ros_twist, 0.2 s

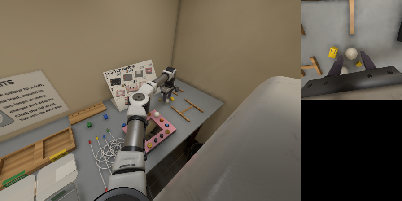R 664 -554 48, 0 0 -100, -14 99 0, 54. Base. Head -38 40. Camera 237 -52 575, 60 -47 -65, -62 -79 0

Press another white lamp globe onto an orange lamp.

twist: {linear: {x: 0.003, y: -0.004, z: -0.076}, angular: {x: 0.00, y: 0.00, z: 0.00}}
gripper: {position: 0.054}
cmd_vel: {linear: {x: 0.000, y: 0.000}, angular: {z: 0.00}}
head: {pan: 0.00, tilt: 0.00}
